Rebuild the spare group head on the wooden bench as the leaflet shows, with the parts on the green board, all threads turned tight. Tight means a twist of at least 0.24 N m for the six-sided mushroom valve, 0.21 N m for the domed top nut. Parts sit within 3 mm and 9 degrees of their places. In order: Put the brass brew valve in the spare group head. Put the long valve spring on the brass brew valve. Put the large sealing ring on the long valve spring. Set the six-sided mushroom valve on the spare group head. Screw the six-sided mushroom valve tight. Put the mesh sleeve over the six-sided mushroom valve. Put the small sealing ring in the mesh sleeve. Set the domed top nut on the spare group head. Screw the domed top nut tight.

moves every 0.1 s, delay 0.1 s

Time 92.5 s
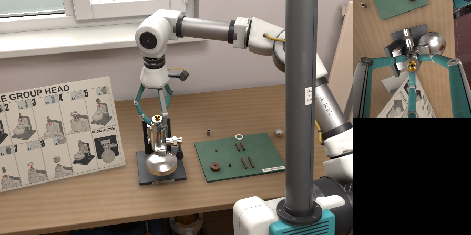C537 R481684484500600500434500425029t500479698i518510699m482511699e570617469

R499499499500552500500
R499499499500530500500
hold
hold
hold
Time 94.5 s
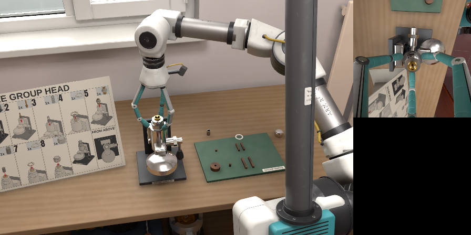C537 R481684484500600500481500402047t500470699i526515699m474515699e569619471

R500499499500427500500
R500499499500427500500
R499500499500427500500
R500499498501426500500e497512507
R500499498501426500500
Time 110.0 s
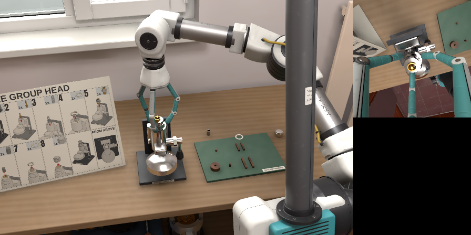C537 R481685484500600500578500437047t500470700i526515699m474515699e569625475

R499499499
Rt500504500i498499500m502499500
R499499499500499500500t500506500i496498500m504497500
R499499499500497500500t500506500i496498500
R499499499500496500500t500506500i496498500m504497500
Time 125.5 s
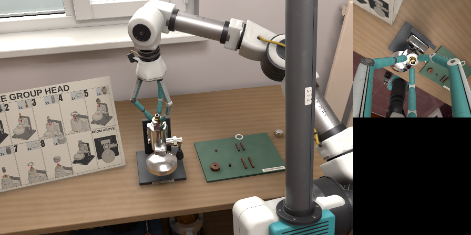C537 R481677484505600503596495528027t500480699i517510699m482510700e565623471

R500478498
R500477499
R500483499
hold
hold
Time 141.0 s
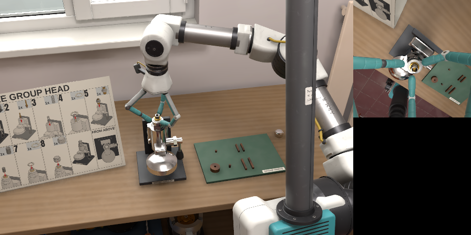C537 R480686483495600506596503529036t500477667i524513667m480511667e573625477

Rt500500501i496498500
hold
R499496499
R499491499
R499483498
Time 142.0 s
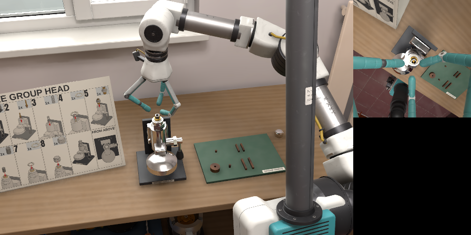C537 R481675483495600505596503529033t500477668i520511667m480511667e572621474

R499481499
R500489499
hold
hold
hold
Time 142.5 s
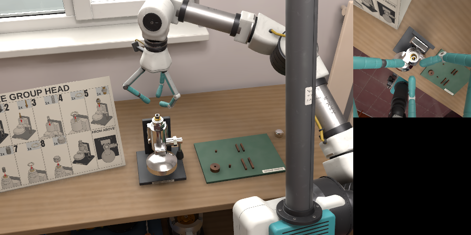C537 R481669483495600505596503529033t500477668i520511667m480511667e571619472

hold
Rt500499500m500501501
Rt500491510i507504510m493504511
Rt500468525i526515526m474515526
Rt500445529i548528530m453527529
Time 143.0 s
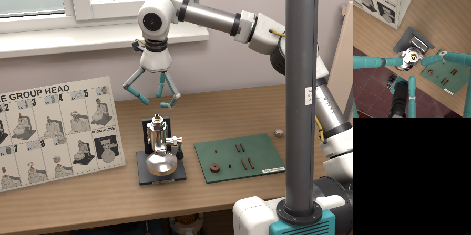C537 R481669483495600505596503529047t500469676i526514675m474515676e571619472

Rt500447518i551530518m449529518
Rt500470506
Rt500485499i513507499m487508499
Rt500493499
hold
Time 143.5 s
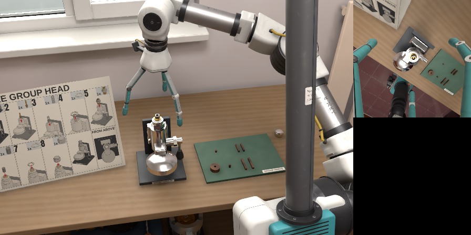C537 R481669483495600505596503529175t500406700i583548700m417548700e571619472

R501499499t500503500i497499500m503498500
R510498502501499501500t500510500i492496500m508495500
R523496507502499502500t500512500i489494500m511494500e529494508
R543493514505497507500t500512500i490494500m510494500e559492516
R560492519510496511500t500512500i490494500m510494500
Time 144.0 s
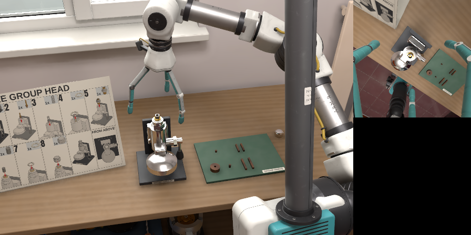C537 R484669485494600507596504529155t500416700i573542700m427542699e574618473

R573494523514494514500t500511500i490494500m510494500
R579496524517494515500t500511500i490494500m510494500
R579498524518493511500t500512500i490494500m511494500
R578501524517493506500t500511500i490494500m511494500e595514498
R575505524513493500500t500511500i490494500m511494500e580517495
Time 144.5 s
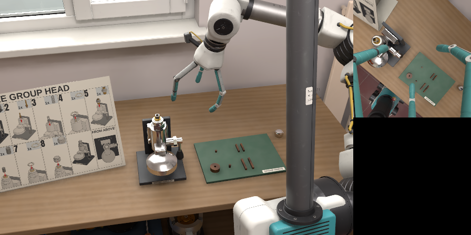C537 R512666496475594525591513539116t500436700i556532700m444532699e613617478

R574507525510493495500t500512500i490494500m511494500e568519493
R573511526507493491500t500512500i490494500m510494500e560522493
R573515527506492489500t500512500i490494500m510494500e555524492
R571520527505493489500t500512500i490494500m510494500e553527491
R570524526504493489500t500512500i489494500m510494500e552530490
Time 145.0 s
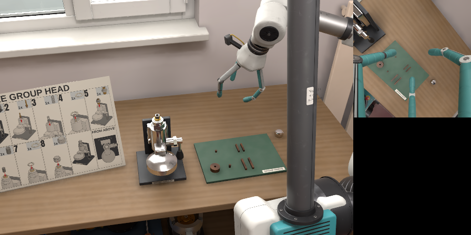C537 R542670507479591535587502549077t500455700i540523700m461523699e641624474

R568530525503493489500t500512500i489494500m510494500e548531489
R566536525501493488500t500512500i489494500m510494500e545533489
R562543524495493487500t500506500i491495500m504498500e534532493
R556549524487493487500t500504500i495497500m504498500
R549557523480493488500t500504499i496498499m504497499
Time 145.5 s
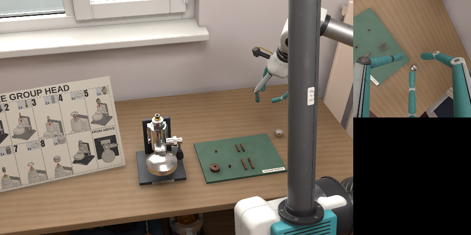C537 R569684516489594534581489558044t500472700i524514700m474515699e660636470

R541561521476493489500t500510497i491495497m512493497
R532561516477494491500t500501500i499499500m501500500
R522557511481495494500t500496501i503502501m498501501e495523513
R514546507487496496500
R508534503
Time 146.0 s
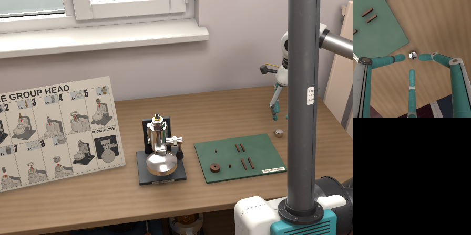C537 R585708522499600504575498566037t500475699i521512699m478512699e662648474

R504520501
hold
hold
R499500499500500500500
hold
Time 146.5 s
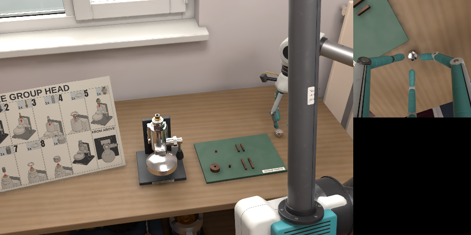C537 R587715522500600500574500568039t500474699i522513699m478512699e662651475

hold
R499500499500494500500
R499503499500488500500
R499507499500479500500
R499510500500472500500
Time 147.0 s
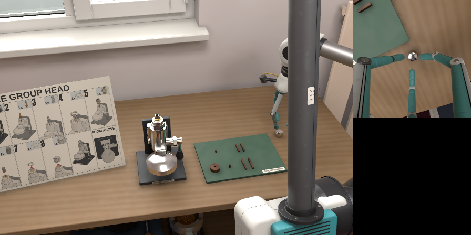C537 R586716522500600500568500573039t500474699i522513699m478512699e661651475

R498512500500469500500
R498514500500470500500
R499516499500476500500e501506501
R499518499500483500500
R500517499
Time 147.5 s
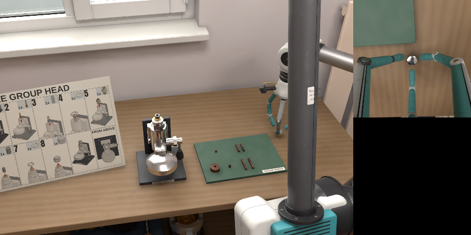C537 R586722523500600500537500593039t500474699i522513699m478512699e661654476

R499514499
hold
hold
hold
hold
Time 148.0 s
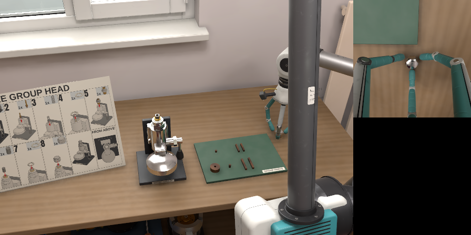C537 R586726523500600500531500595039t500474699i522513699m478512699e662655476

Rt500502500i498499500m502499500
Rt500504500i496498500m504498500
Rt500504500i496498500
R500499499t500504500i496498500m504498500
Rt500504500i496498500m504498500
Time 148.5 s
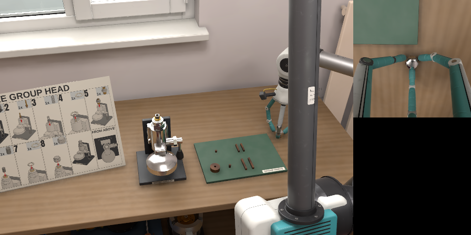C537 R586727523500600500532500595030t500478699i519511699m482511699e662655476

Rt500504500i496498500
Rt500504500i496498500m504498500
Rt500505499i493496498m507496498
Rt500517494i478487491m522487491
Rt500528488i465479482m536479482
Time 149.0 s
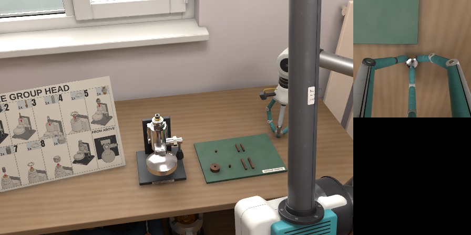C537 R586727523500600500532500595023t500482699i515509699m485509699e662655476

Rt500531486i461477478m539477478
hold
Rt500528488
Ri462476479
hold
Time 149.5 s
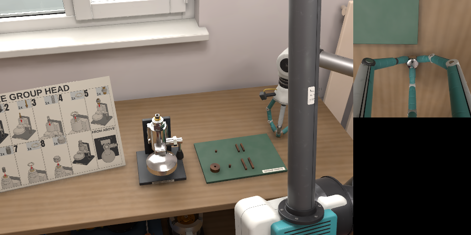C537 R586727523500600500532500595020t500484698i514510699m486509699e662656476

hold
R499490498501499500500
R498479498
R494462496504496501500
R490448493508493501500
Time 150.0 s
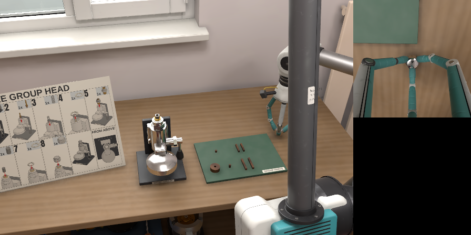C537 R586724523500600500531500595020t500484698i514509699m486509699e662655476

R483437489515489502500
R476431484522487503500e506474486
R468431480525484504500
R461434477525482505500
R454440476520480503500
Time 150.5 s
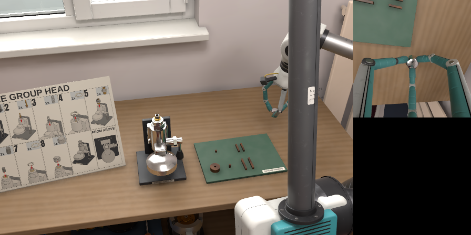C537 R577699520495597524516477596020t500484698i514509699m486509699e663646472

R447446475515479502500
R441452475509478500500e468472509
R437457474505477499500e462472511
R434463473503476498500e455474513
R431469472502476498500e453477513
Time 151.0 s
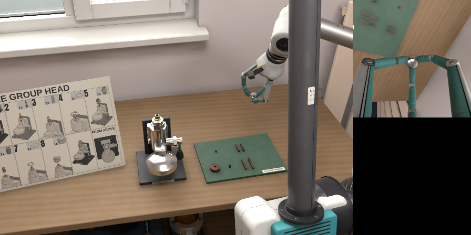C537 R555679512484592537488461591020t500484698i514509699m486509699e653635474

R429475472502476499500t500528489i461477478m539477478e450481513
R428479471502476499500e447483512
R427484470501476498500e444488513
R426488470499477497500e438490512
R424492472495478493500e425491510
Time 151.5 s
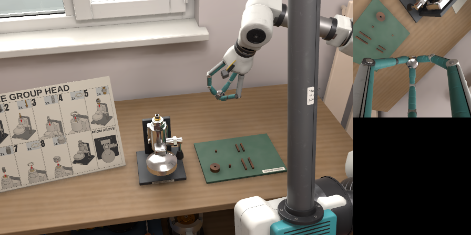C537 R527670501476592532458461582020t500484698i514509699m486509699e632626479

R423494473491479489500e412494507
R422497474487481484500e398496500
R422500474485483482500e390501492
R429503475487485483500
R438504476490488486500
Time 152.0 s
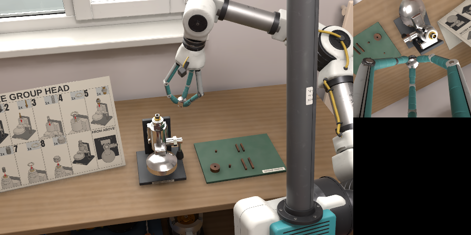C537 R497669491487598511432483572020t500484698i514509699m486509699e596622481

R453504481494491491500
R467503486497494495500
R481502492
hold
hold
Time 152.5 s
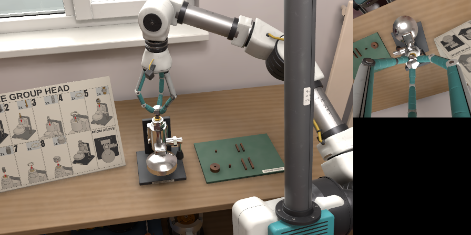C537 R481671485497600503424496565020t500484698i514509699m486509699e570624475

R499499498
Rt500527490
hold
R500500498
R500505498
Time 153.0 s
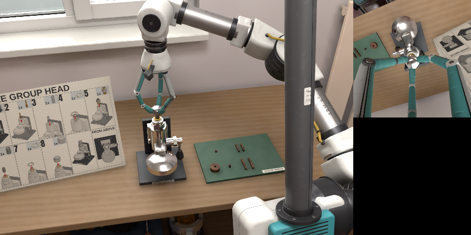C537 R481671485497600503424496565020t500484698i514509699m486509699e569625475

R500511498
R500513498
R500512498
hold
hold
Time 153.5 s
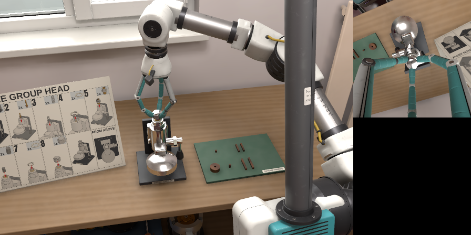C537 R481675484497600503424496565020t500484698i514509699m486509699e570626476

hold
hold
R498500499499500498500
R497499499497501496500
R497499499497502496500m540478478
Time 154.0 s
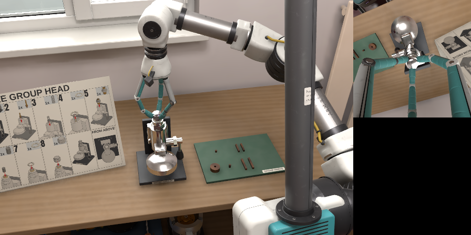C537 R481676484498600502424497565020t500484698i514509699m486509699e569626476

R498499499498508498500
R499499498499526499500
R499500498500547500500
R499500498500563500500e501493496
R499500498500570500500
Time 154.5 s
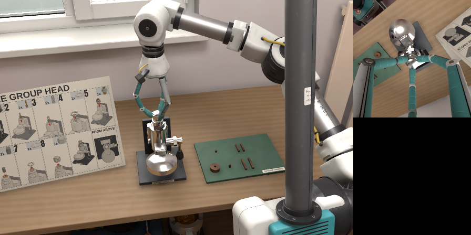C537 R481676484500600500447500585020t500484698i514509698m486509699e567627475

R499500498500573500500
R499500498500574500500
R499500499500575500500
R499500498500575500500i460479478m539477478e501491494
R499500499500575500500
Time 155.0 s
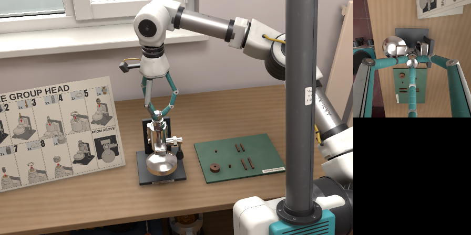C537 R481676484500600500542500591020t500484698i514509698m486509698e567623473

R499499498500575500500
R499500498500575500500
R499500498500575500500
R499500498500574500500e501490492
R499500498500574500500
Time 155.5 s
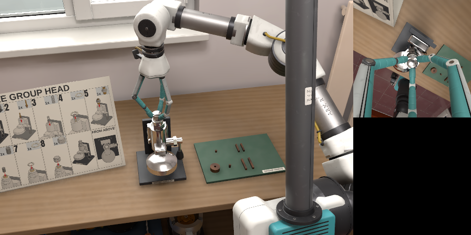C537 R481676484500600500599500511020t500484698i514509698m486509698e568619470

R499499498500575500500
R499499498500575500500
R499500498500575500500e499488489
R499500498500575500500
R499499498500575500500
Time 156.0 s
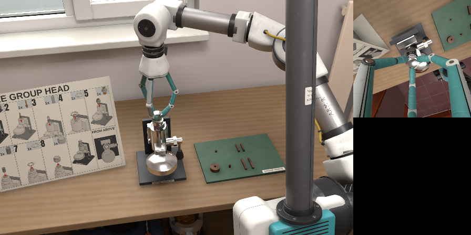C537 R481676484500600500562500422020t500483698i514509698m486509698e568614466

R499500498500575500500e498495494
R499500498500574500500e498499498
R499500498500574500500e498503502
R499499498500574500500
R499499498500575500500e498503502
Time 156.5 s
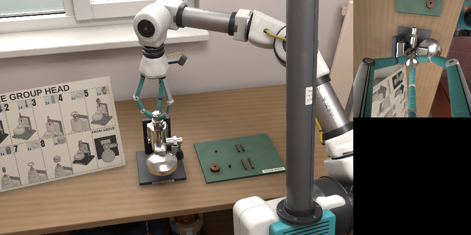C537 R481676484500600500466500406020t500483698i514508698m486508698e568611463

R499499498500575500500
R499500498500571500500e498504503
R499499498500552500500
R499499498500530500500
R499499499500513500500
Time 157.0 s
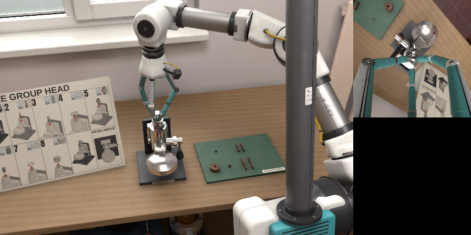C537 R481676484500600500405500468020t500483698i514509698m486508698e568610462

hold
hold
hold
R499500498t500521492i469484485m531483485
Rt500507498i489494496m511494496
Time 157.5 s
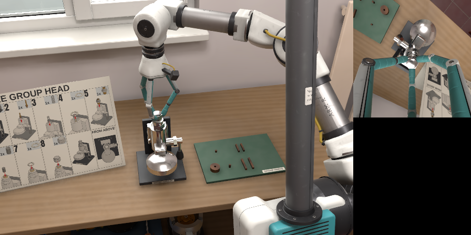C537 R481676484500600500403500475020t500483698i514509698m486508698e568610462

R499500498500499500500t500499500i501500500m499500500
Rt500499500i501501500m499501500
R500500499500497500500t500499500i501501500m499501500
R500499499500492500500t500499500i501501500m499501500
R500499499500474500500t500496500i504503500m496503500
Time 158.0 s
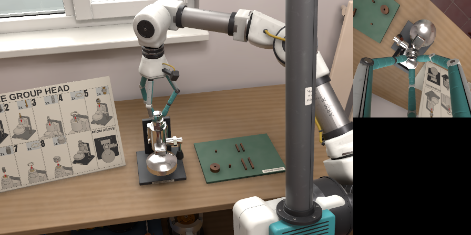C537 R481676484500600500404500473026t500480699i516510699m483509699e568610462

R500499499500454500500t500495500i505503500m496503500
R499499499500438500500i504502501
R500499499500431500500t500499501m498501501
R499499498501428500500t500500501
R500500498501427500500i501500500
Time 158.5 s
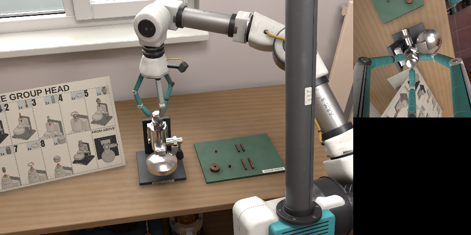C537 R481676484499600500442499419037t500475699i521513700m478512699e569614466

R500499498501427500500
R500499499500427500500
R500499499500427499500e496513508
R499499499500427500500
R499499499501427500500
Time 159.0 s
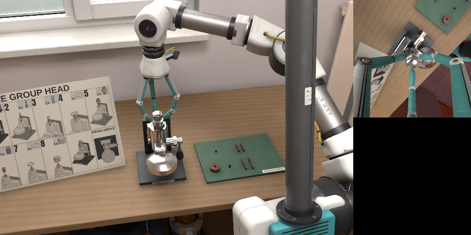C537 R481676484500600500537500407038t500475700i522513700m478513700e569619470

R499499498500427500500
R500500499501427500500
R500500498500427500500
R499500499500426500500
R499499499500426500500e496509504
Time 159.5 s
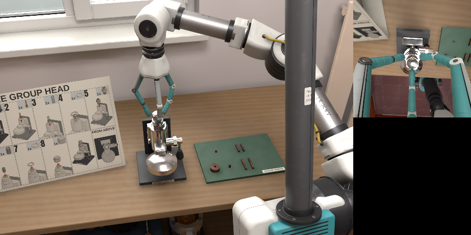C537 R481676484500600500598500480038t500475700i522513700m478513700e568623473

R499499498500426500500
R499499498501427500500
R500499498500427500500
R500499499500427500500
R500499499500427500500
